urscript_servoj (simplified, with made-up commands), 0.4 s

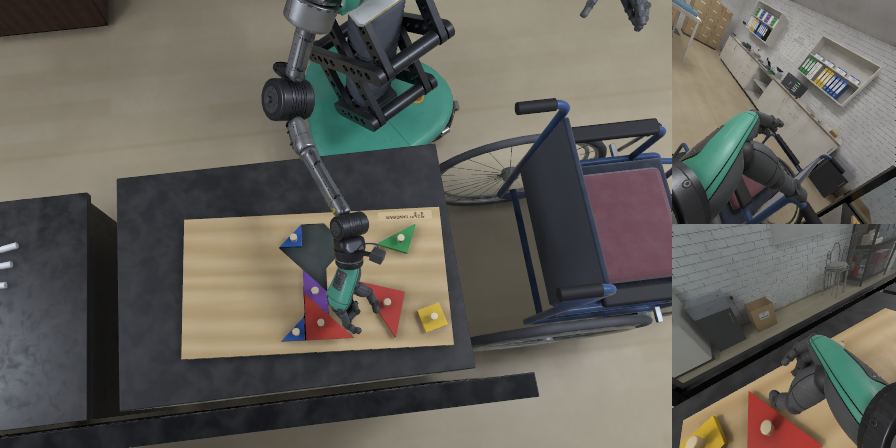R joints 21 37 6 80 5 -50 94, 612 -552 83, 69 12 -72, 17 -99 -1, 28, tips 15 17 124, 15 76 126, 7 43 74, -10 40 66, -22 38 59. L joints -19 20 25 144 53 -39 61, 446 244 290, 60 -77 -20, -80 -60 -9, 96, tips 15 12 123, 21 -106 124, 4 -106 125, -13 -107 122, -28 -104 102. Torso joints 234. Camera 690 -693 1354, -22 17 -96, 61 79 0
right: servoj([0.3653, 0.6385, 0.0975, 1.3931, 0.0937, -0.8732, 1.6458])
right: rq_move(181)
right: set_thumb([0.015, 0.017, 0.124])
right: set_index([0.015, 0.076, 0.126])
right: set_middle([0.007, 0.043, 0.074])
right: set_ring([-0.010, 0.040, 0.066])
right: set_little([-0.022, 0.038, 0.059])
left: servoj([-0.3350, 0.3443, 0.4391, 2.5131, 0.9213, -0.6728, 1.0732])
left: rq_move(0)
left: set_thumb([0.015, 0.012, 0.123])
left: set_index([0.021, -0.106, 0.124])
left: set_middle([0.004, -0.106, 0.125])
left: set_ring([-0.013, -0.107, 0.122])
left: set_little([-0.028, -0.104, 0.102])
set_torso([0.234])

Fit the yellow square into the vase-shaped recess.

right: servoj([0.6095, 0.3729, -0.0702, 1.2840, -0.4002, -1.1532, 2.0031])
right: set_thumb([0.015, 0.016, 0.124])
right: set_little([-0.021, 0.039, 0.059])
left: servoj([-0.3358, 0.3446, 0.4393, 2.5125, 0.9232, -0.6718, 1.0718])
